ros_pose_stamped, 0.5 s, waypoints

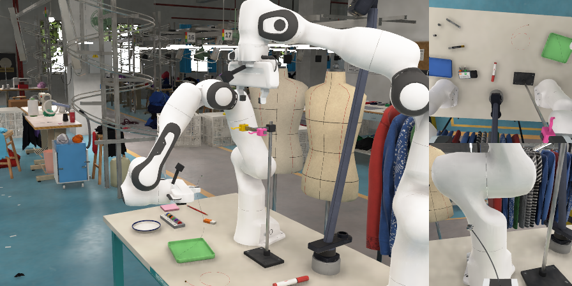R 304 -396 247, -96 29 0, 29 96 0, 0. L 335 -30 630, 0 0 -100, 0 -100 0, 80. Camera 1174 1020 754, -55 -81 -19, -83 56 1
right_pose: {position: {x: 0.3038, y: -0.3957, z: 0.2471}, orientation: {x: -0.103, y: -0.699, z: -0.102, w: 0.700}}
right_gripper: {position: 0.0000}
left_pose: {position: {x: 0.3346, y: -0.0298, z: 0.6299}, orientation: {x: -1.000, y: 0.000, z: 0.000, w: 0.000}}
left_gripper: {position: 0.0800}

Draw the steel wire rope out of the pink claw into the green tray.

right_pose: {position: {x: 0.3409, y: -0.3602, z: 0.2092}, orientation: {x: -0.117, y: -0.791, z: -0.088, w: 0.594}}
left_pose: {position: {x: 0.3346, y: -0.0297, z: 0.6300}, orientation: {x: -1.000, y: 0.000, z: 0.000, w: 0.000}}
